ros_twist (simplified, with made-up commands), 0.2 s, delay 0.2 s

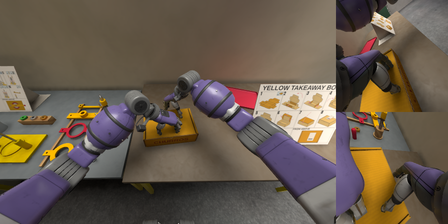R 565 -36 862, -16 -16 -98, 68 70 -22, 94, tips 15 -8 123, 21 96 127, 4 107 125, -12 107 122. L 440 -9 869, 1 0 -100, -19 98 0, 62, tips 15 -9 125, 21 -86 126, 4 -86 125, -12 -86 121. Base. Head -1 48. Camera 161 -1 1321, 66 -1 -75, -2 -100 0

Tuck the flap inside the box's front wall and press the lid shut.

right_twist: {linear: {x: 0.000, y: 0.000, z: 0.000}, angular: {x: 0.00, y: 0.00, z: 0.00}}
right_gripper: {position: 0.096}
right_thumb: {thumb_x: 0.000, thumb_y: -0.006, thumb_z: 0.001}
right_index: {index_x: -0.001, index_y: 0.007, index_z: -0.001}
right_middle: {middle_x: 0.000, middle_y: 0.000, middle_z: 0.000}
right_ring: {ring_x: 0.000, ring_y: 0.000, ring_z: 0.000}
left_twist: {linear: {x: 0.000, y: 0.000, z: 0.000}, angular: {x: 0.00, y: 0.00, z: 0.00}}
left_gripper: {position: 0.062}
left_thumb: {thumb_x: 0.000, thumb_y: 0.000, thumb_z: 0.000}
left_index: {index_x: 0.000, index_y: 0.000, index_z: 0.000}
left_middle: {middle_x: 0.000, middle_y: 0.000, middle_z: 0.000}
left_ring: {ring_x: 0.000, ring_y: 0.000, ring_z: 0.000}
cmd_vel: {linear: {x: 0.000, y: 0.000}, angular: {z: 0.00}}
head: {pan: 0.00, tilt: 0.00}
